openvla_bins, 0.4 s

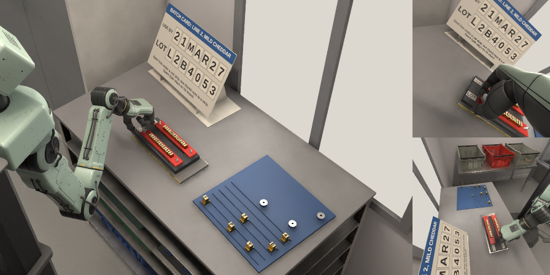R -244 -40 1940, 1 68 73, 76 -48 44, 15, tips 19 32 149, 20 80 151, 8 52 87, -13 49 79. Camera 2249, 0 -68 -73

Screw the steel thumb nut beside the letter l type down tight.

142 138 120 128 128 128 32 128 128 128 128 128 128 128 128 129 128 128 128
